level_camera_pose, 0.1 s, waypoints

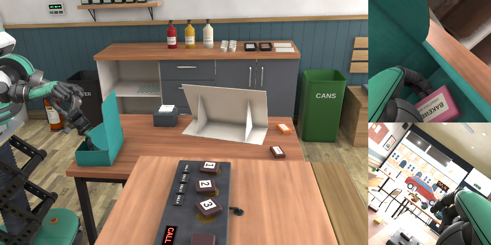R -419 427 1100, 69 72 9, 71 -70 9, 55, tips 15 -1 124, 15 94 125, 6 43 74, -10 40 66, -21 39 60. L -436 796 1358, 0 100 0, -97 0 24, 44, tips 15 -17 125, 23 -76 125, 6 -76 125, -10 -42 56, -22 -42 51. Base. Camera 814, -2 43 90, 100 5 0
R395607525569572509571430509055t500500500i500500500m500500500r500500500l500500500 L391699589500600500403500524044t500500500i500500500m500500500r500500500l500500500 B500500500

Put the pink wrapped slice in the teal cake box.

R395607525569572510571430510054i500499501m500500499l500501500 L391699589500600500403500524050t500504500i500496500m500496500l501501501
